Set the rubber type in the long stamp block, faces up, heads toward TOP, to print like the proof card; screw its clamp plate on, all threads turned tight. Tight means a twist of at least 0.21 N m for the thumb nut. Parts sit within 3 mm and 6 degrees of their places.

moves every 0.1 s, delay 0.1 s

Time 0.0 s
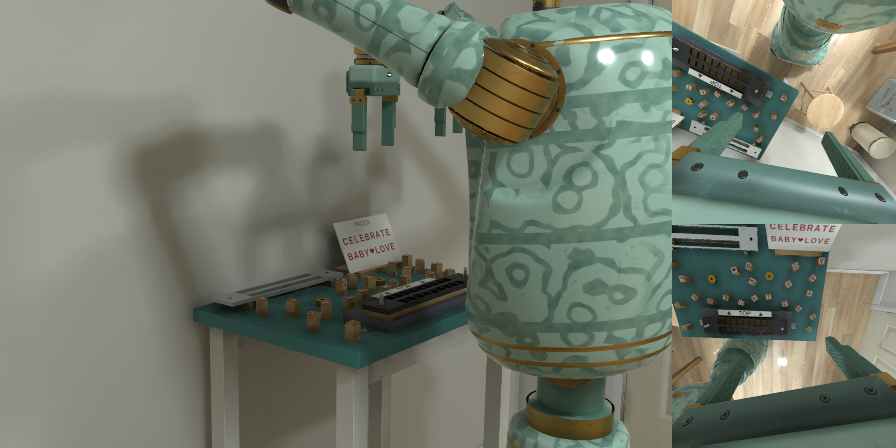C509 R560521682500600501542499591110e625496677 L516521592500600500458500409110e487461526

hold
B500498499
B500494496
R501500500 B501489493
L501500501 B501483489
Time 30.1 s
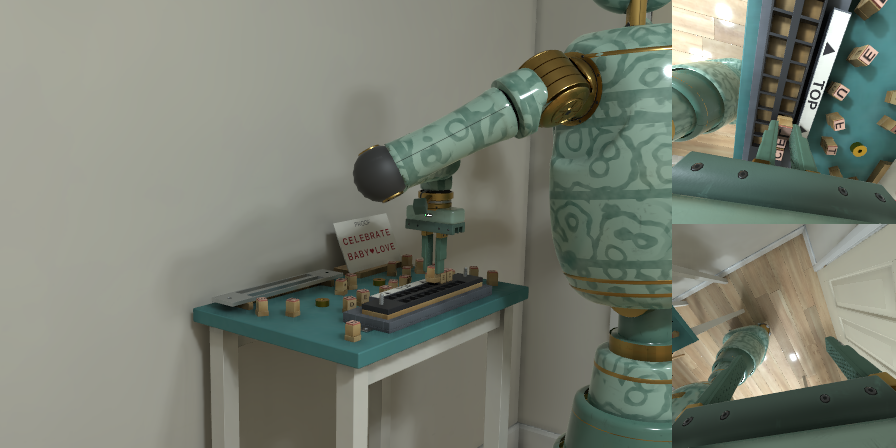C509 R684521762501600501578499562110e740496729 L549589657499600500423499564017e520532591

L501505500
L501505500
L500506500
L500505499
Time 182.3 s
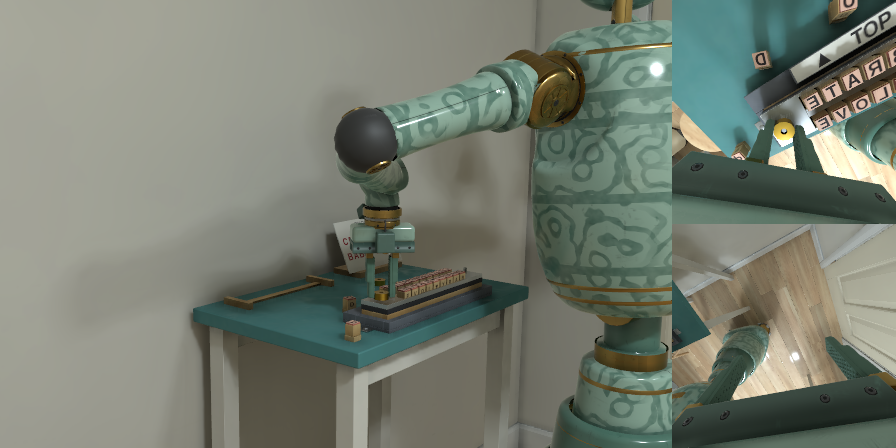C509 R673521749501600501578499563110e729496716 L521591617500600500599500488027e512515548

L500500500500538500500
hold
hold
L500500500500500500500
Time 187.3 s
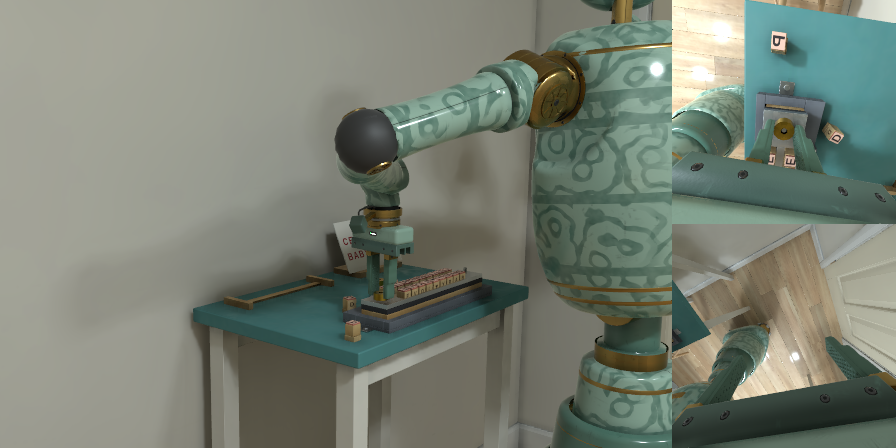C509 R673521749501600501578499563110e729496716 L521590617499600500449500586027e512516548

L500500500500562500500
L500500500500563500500
L500500500500562500500
L500500500500562500500
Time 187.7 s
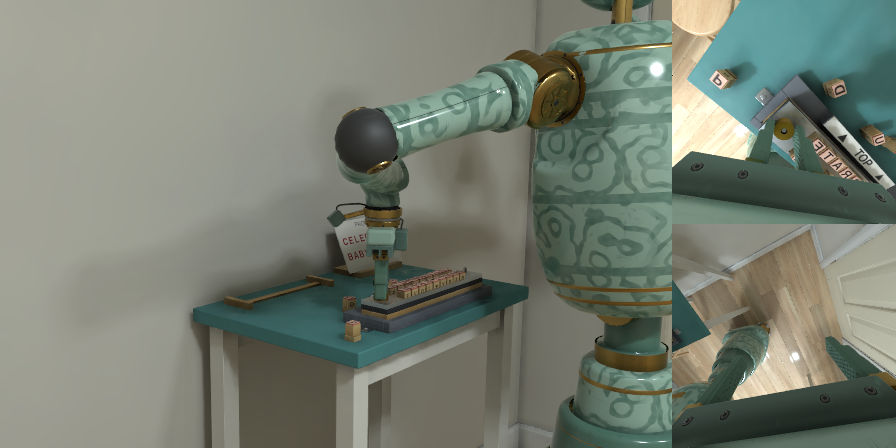C509 R673521749501600501578499563110e729496716 L521590617499600500534500594027e512515548

L500500500500562500500
L500500500500563500500
L500500500500563500500
L500500500500562500500
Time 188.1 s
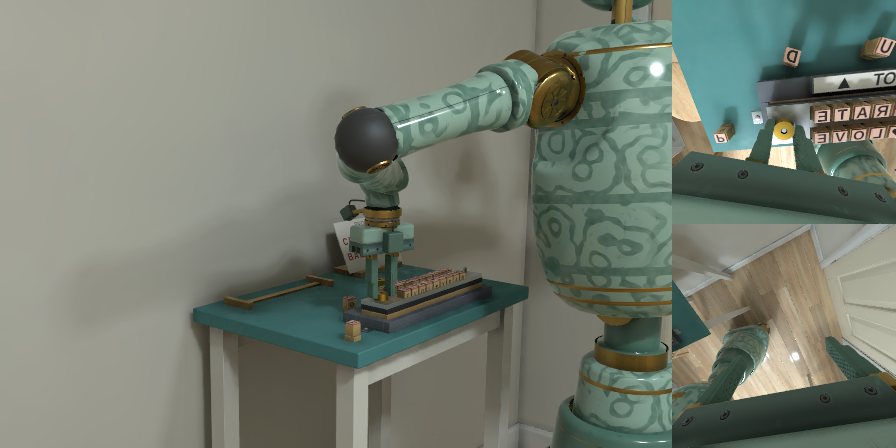C509 R673521749501600501578499563110e729496716 L521591617500600500595500531027e512515548

L500500500500562500500
L500500500500559500500
L500500500500538500500
L500500500500514500500
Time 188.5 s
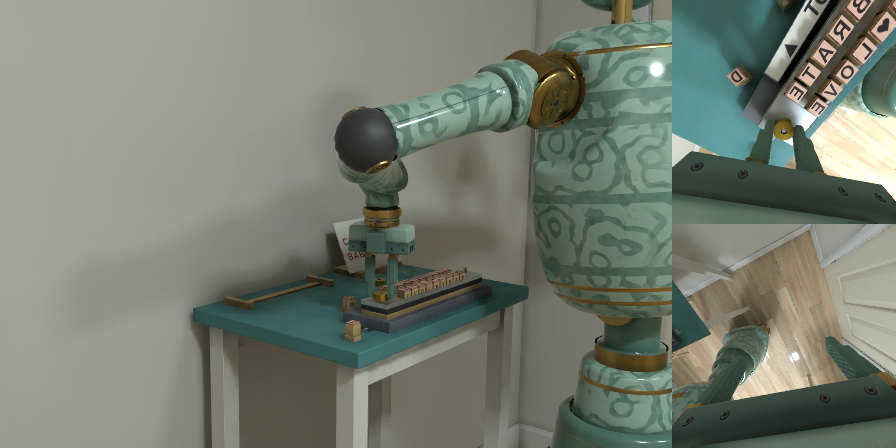C509 R673521749501600501578499563110e729496716 L521591617500600500591500458027e512515548

L500500500500503500500
hold
hold
L500500501500475500510
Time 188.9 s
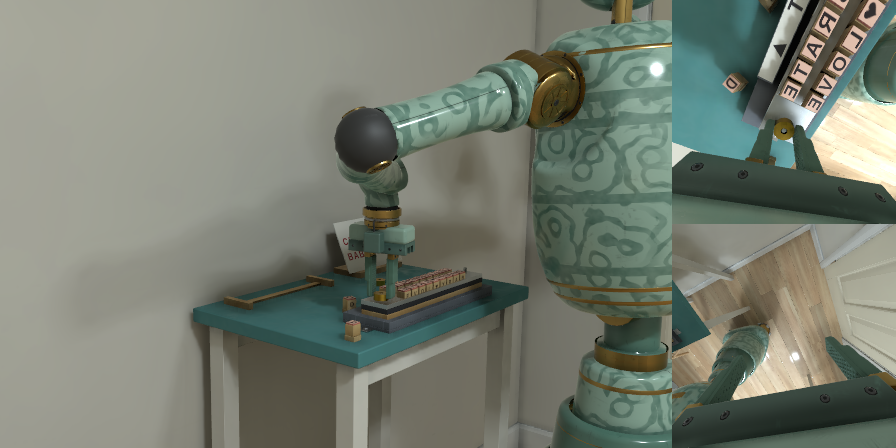C509 R673521749501600501578499563110e729496716 L521591617500600500589500455027e512515548

L500500501500450501509
L500499500500438501500
L500499499500437500500
L500500500500437500500
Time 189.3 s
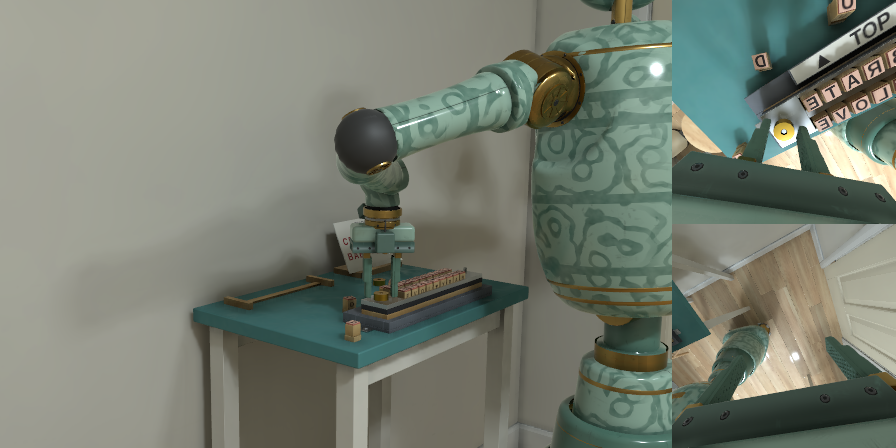C509 R673521749501600501578499563110e729496716 L521590617499600500595501532037e512515548

L500500500500437500500
L500500500500438500500
L501499500500437500500
L501500500500437500500
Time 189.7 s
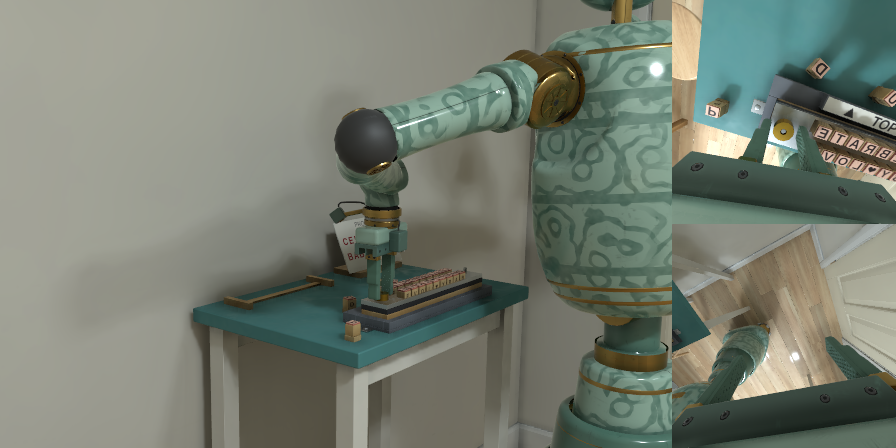C509 R673521749501600501578499563110e729496716 L521591617499600500534501594036e512516549

L500500500500438500500
L500500499500437500500
L500499499500437500500
L500499500500438500500
